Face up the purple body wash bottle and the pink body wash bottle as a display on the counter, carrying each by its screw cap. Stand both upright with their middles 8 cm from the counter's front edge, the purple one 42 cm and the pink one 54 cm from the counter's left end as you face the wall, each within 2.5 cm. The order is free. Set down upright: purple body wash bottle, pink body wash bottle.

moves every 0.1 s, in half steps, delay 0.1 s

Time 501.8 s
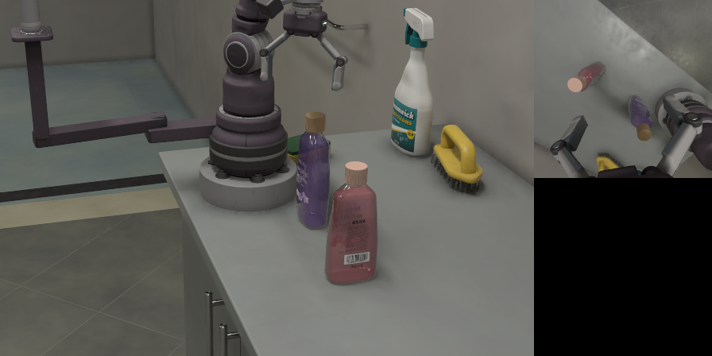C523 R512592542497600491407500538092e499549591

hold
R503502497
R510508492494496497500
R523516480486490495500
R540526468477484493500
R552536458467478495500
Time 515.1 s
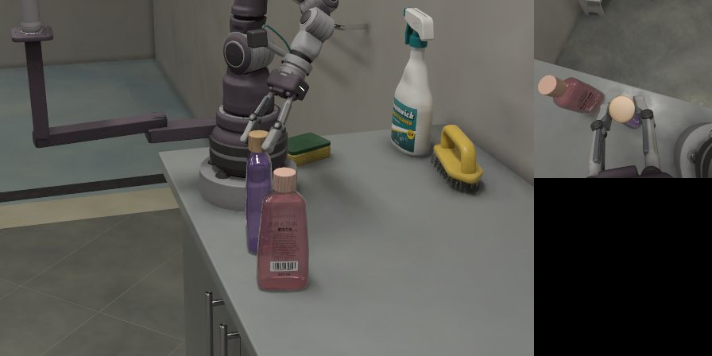C523 R498614549456577453426499567029e497548596

hold
hold
hold
hold
R501494501500500500540
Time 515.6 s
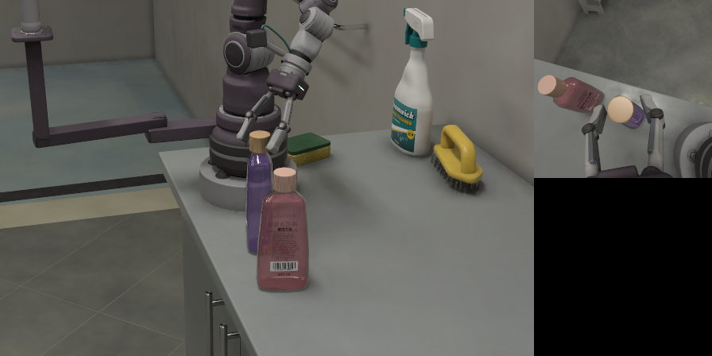C523 R498614549457577453426500568046e497548597

R501480501500500500540
R503456503499500501540
R506428505499500501540
R509410508500500500540
R508406510499500499533
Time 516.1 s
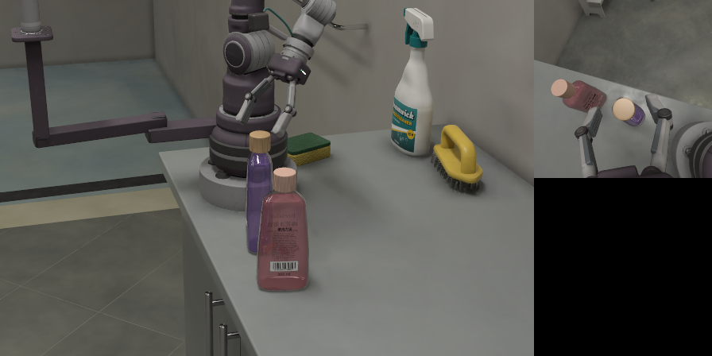C523 R499605550457577453426500567067e493548600

R506418508
R505438507
R503460506
hold
hold
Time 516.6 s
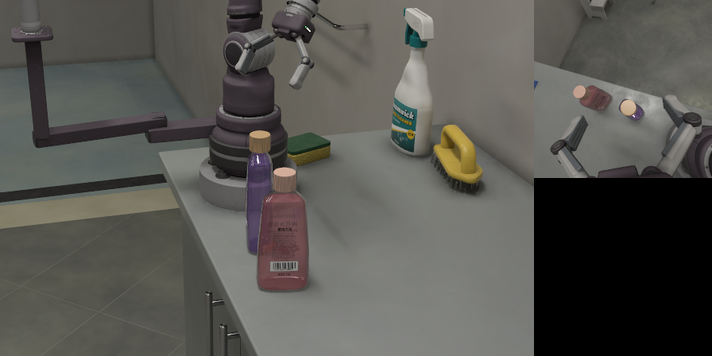C523 R500592551457577453426500567092e492548602

hold
hold
hold
hold
hold
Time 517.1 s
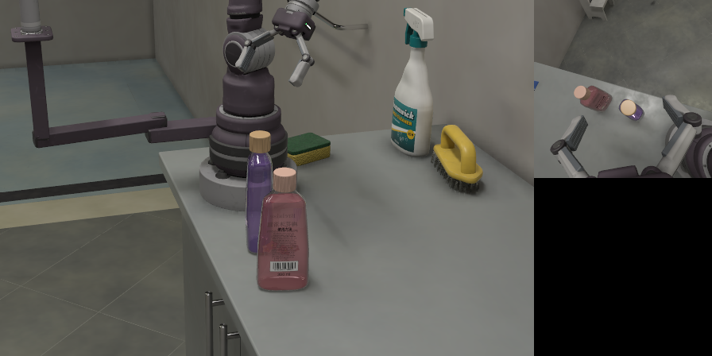C523 R500592551457577453426500567092e492548601

hold
hold
hold
hold
hold
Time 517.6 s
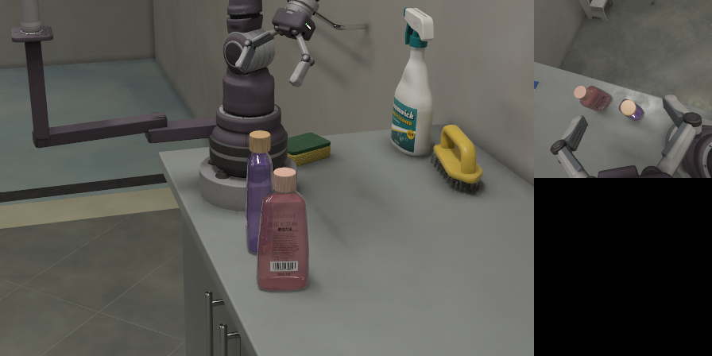C523 R500592551457577453426500567092e492548602

done
